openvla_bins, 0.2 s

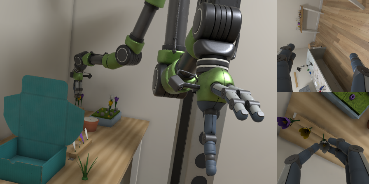R -374 12 1751, -12 97 19, 45 23 -86, 18, tips 0 -16 145, 12 21 147, -12 17 147. L 137 78 450, 0 71 -70, -17 69 70, 126, tips 0 75 145, 12 -74 147, -12 -74 147. Base. Camera 534, 12 -97 -19

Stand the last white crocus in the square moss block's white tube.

163 116 125 126 135 131 6 128 128 128 128 128 128 128 128 128 128 128 128 128 128 128 255 128 128 128 128 128 128 128 128 128 128 128 128
